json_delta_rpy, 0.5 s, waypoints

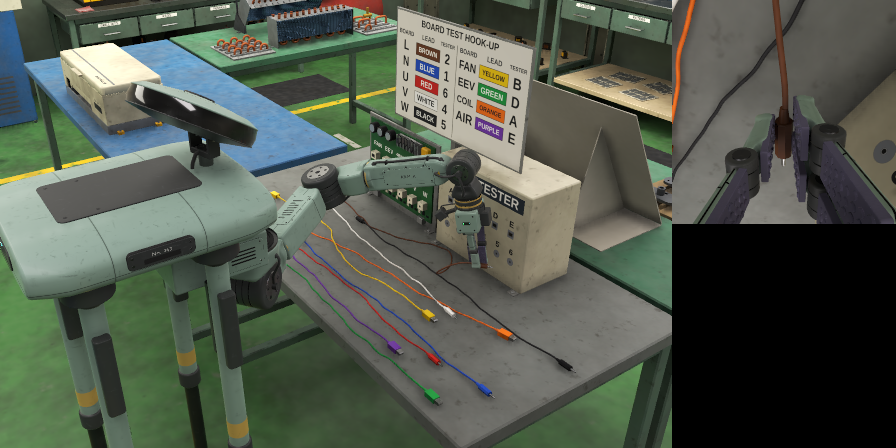R 774 -132 948, 12 -16 -98, 82 57 1, 12. Base. Camera -327 -1225 1900, 47 74 -49, 84 -54 -2

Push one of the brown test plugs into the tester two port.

{"arm": {"position": {"x": -11.5, "y": 132.1, "z": 12.2}, "rotation": {"roll": 0.2, "pitch": 0.5, "yaw": 29.5}, "grip": 0.00}, "base": {"forward": 0.0, "left": 0.2, "turn_left": 0.0}}
